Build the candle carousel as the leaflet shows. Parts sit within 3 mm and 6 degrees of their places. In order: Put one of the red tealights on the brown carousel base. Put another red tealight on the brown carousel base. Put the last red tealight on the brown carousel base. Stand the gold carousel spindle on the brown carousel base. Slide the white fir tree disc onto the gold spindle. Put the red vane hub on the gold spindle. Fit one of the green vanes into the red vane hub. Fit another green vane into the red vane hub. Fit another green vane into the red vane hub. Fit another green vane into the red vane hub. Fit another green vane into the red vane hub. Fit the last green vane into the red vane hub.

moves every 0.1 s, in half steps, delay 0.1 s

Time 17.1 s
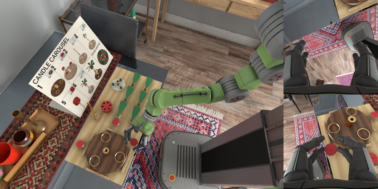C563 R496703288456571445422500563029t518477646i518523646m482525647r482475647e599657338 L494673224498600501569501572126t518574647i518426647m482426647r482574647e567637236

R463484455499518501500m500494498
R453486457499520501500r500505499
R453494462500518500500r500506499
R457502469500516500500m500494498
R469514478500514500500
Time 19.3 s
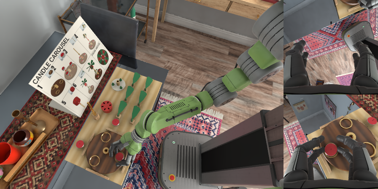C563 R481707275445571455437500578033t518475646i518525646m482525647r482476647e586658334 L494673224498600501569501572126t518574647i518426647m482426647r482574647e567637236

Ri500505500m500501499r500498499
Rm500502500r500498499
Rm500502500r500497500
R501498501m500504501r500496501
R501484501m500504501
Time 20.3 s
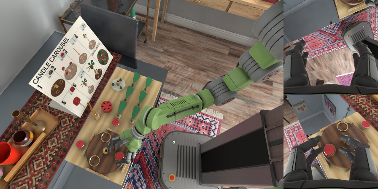C563 R480699279445571455438500578046t518469646i518531646m482531646r482469646e587657335 L494673224498600501569501572126t518574647i518426647m482426647r482574647e567637236

R489488560
R489498571500504500500
R485504581500506500500
R483508589501506501500
R484514591501506501500
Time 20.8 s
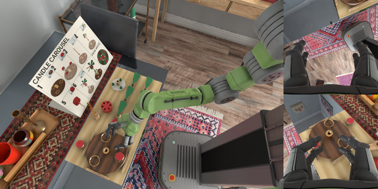C563 R476698298443570457441501580046t518469646i518531646m482531646r482469646e588657336 L494673224498600501569501572126t518574647i518426647m482426647r482574647e567637236

R484518585500506500500
R488524569
R492530551501504501500
R496536533
R499536516
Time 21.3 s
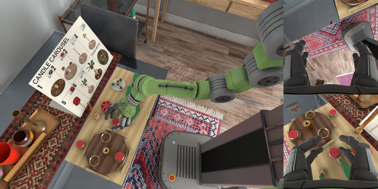C563 R473704316441570460444500583046t518469646i518531646m482531646r482469646e587657337 L494673224498600501569501572126t518574647i518426647m482426647r482574647e567637236

R501524504501502499500
R501510501
hold
hold
R503512500
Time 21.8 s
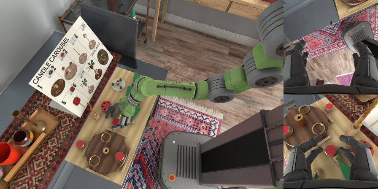C563 R473708318441571461444500583046t518469646i518531646m482531646r482469646e586658337 L494673224498600501569501572126t518574647i518426647m482426647r482574647e567637236

R503522500
R501524499
R501520499
R503514500
hold
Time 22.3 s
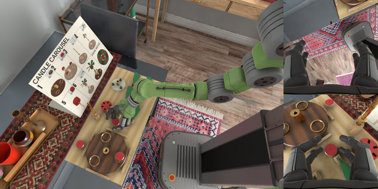C563 R473713318441571461444500583046t518469646i518531646m482531646r482469646e586658337 L494673224498600501569501572126t518574647i518426647m482426647r482574647e567637236

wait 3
Rt500502500i500498500m500498500r500502500
Rt500504500i500495500m500495500r500505500
Rt500504500
Rt500504500i500495500m500495500r500505500
Rt500504500i500496500m500496500r500504500
Rt500506498i500490497m500490497r500510497
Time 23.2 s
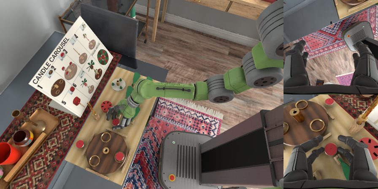C563 R473713318441571461444500583035t518474646i518525646m482526647r482474647e586658337 L494673224498600501569501572126t518574647i518426647m482426647r482574647e567637236

Rt500514495i500479492m500477492r500523492
Rt500518493i500473488m500470487r500530487
R500498500t500511496i500484494m500474490r500526490
R499482499t500489505i500517507m500499501r500500501
R496464496
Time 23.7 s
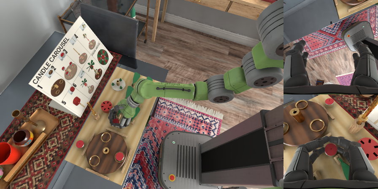C563 R473712318441571461445500583000t518490641i518503639m482524646r482477646e586658337 L494673224498600501569501572126t518574647i518426647m482426647r482574647e567637236

R489458489r500501501
R479458482m500497500
R467468471m500496499r500503500
R457478461
R449486452m500495499r500504499
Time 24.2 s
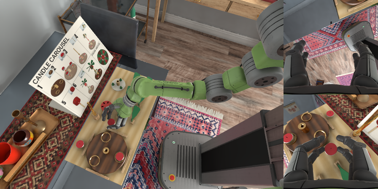C563 R467702312441571461444500583029t518477647i518523646m482525647r482474647e579656337 L494673224498600501569501572126t518574647i518426647m482426647r482574647e567637236

R446490447r500505499
R454494441m500495499
R463494435r500506499
R475494431
R485494427m500494498r500506498
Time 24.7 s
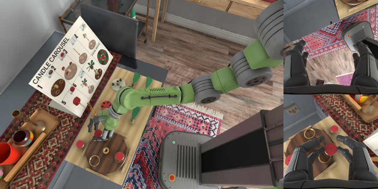C563 R453699296441571461445500583029t518477647i518523646m482525647r482475647e566653332 L494673224498600501569501572126t518574647i518426647m482426647r482574647e567637236

R495498419r500507498
R502500418
R505508426m500493498
R506516439r500507498
R505528460
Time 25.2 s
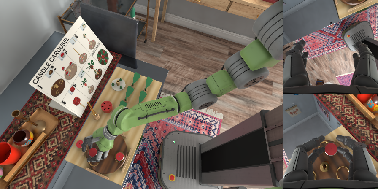C563 R452700276441571461445500583029t518477647i518523646m482525647r482475647e562651325 L494673224498600501569501572126t518574647i518426647m482426647r482574647e567637236

R503530480m500492498r500508498
R503522494
hold
Rm500491497
Rr500509497
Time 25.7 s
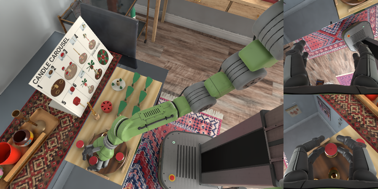C563 R453705271441571461444500583029t518477647i518523646m482525647r482476647e561651324 L494673224498600501569501572126t518574647i518426647m482426647r482574647e567637236

hold
Rm500491498
Rm500490498
R503500503r500509498
hold
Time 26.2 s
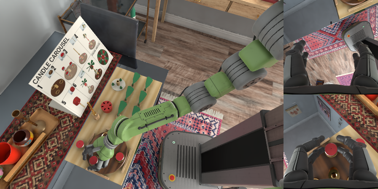C563 R453705271441571461444500583029t518477647i518523646m482525647r482476646e561651324 L494673224498600501569501572126t518574647i518426647m482426647r482574647e567637236

Rm500489497r500510497
hold
Rm500489497
R500504500m500488497
R500508500
R501512501r500511498
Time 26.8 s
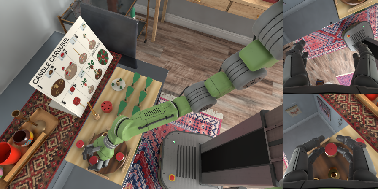C563 R453705271441571461444500583029t518477647i518523646m482524647r482476646e561651324 L494673224498600501569501572126t518574647i518426647m482426647r482574647e567637236

R501514501m500488497
R501510501
R501504501m500488497r500512497
hold
Rm500487496
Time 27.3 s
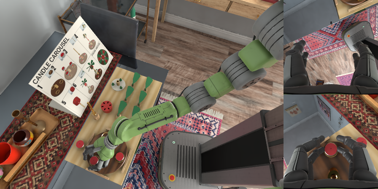C563 R453707271441571461444500583029t518477647i518523646m482524647r482476647e560651324 L494673224498600501569501572126t518574647i518426647m482426647r482574647e567637236

hold
Rt500494500i500506500m500493497r500507497
Rt500492500i500508500m500497497r500503497
Rm500498497r500502497
Rm500499498r500501498
Rm500500499r500500499
Rm500501500r500499500
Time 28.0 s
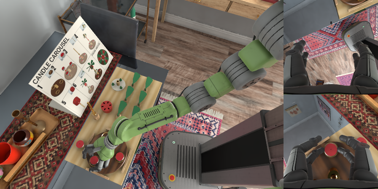C563 R452707271441571461444500583045t518470647i518530646m482526645r482474645e560651324 L494673224498600501569501572126t518574647i518426647m482426647r482574647e567637236

R501492501m500501501r500499500
R500474503499502501500m500502501r500498501
R497462506499508501500m500504501r500496501
R492462511499514501500m500504501r500496501
R482466519499520504500r500497501
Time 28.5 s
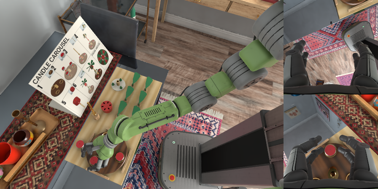C563 R451700273438570463449500586045t518469647i518531646m482529646r482471646e561650324 L494673224498600501569501572126t518574647i518426647m482426647r482574647e567637236

R475478526499524504500
R468488533499528504500
R461500540499532504500
R457510544499534504500
R454514544499536504500
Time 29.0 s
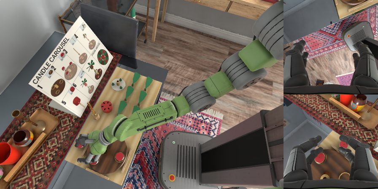C563 R441698282428567481474500597045t518469647i518531646m482531646r482469646e558649323 L494673224498600501569501572126t518574647i518426647m482426647r482574647e567637236

R458522540500534506500
R466528534500532506500
R476534524501526504500
R487538513501520504500
R496530507500512503500
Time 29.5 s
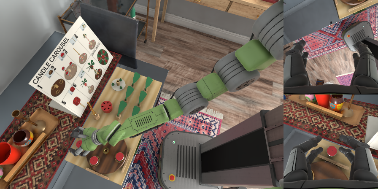C563 R432705291423564500500500600045t518469647i518531646m482531646r482469646e550646319 L494673224498600501569501572126t518574647i518426647m482426647r482574647e567637236

R501516504
hold
hold
hold
R501512501
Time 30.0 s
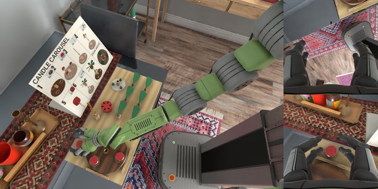C563 R432707291423564502502500600045t518469647i518531646m482531646r482469646e549646318 L494673224498600501569501572126t518574647i518426647m482426647r482574647e567637236

R501522501
R501524501
R501522501
R503514500
hold
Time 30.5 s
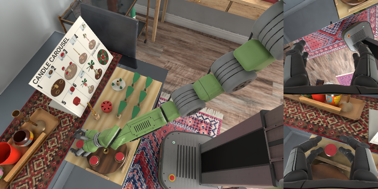C563 R432712291423564502502500600045t518469647i518531646m482531646r482469646e547645318 L494673224498600501569501572126t518574647i518426647m482426647r482574647e567637236

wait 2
Rt500503500i500498500m500498500r500503500
Rt500505500i500495500m500495500r500505500
Rt500505500
Rt500505500i500496500m500496500r500505500
Rt500501500i500499500m500499500r500501500
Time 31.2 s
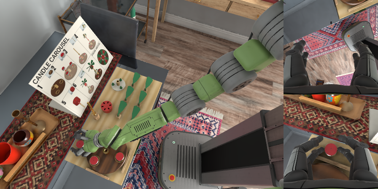C563 R433712291423564502502500600036t518475647i518526646m482526646r482474646e547645318 L494673224498600501569501572126t518574647i518426647m482426647r482574647e567637236

Rt500507498i500490498m500490498r500510498
Rt500513496i500481494m500480494r500519494
Rt500516494i500477491m500476491r500524491
R501498501t500495502i500506502m500499500r500501500
R503482503t500489504
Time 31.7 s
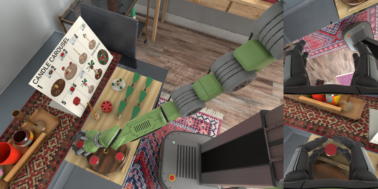C563 R433712291423564502502500600001t518490642i518507640m482523646r482476646e548645318 L494673224498600501569501572126t518574647i518426647m482426647r482574647e567637236

R503466503500498500500m500499501
R509456503500494500500i500506502r500503500
R517456505500492500500m500497500
R523462508500492500500m500496500r500504500
R528468511500492500500m500496499
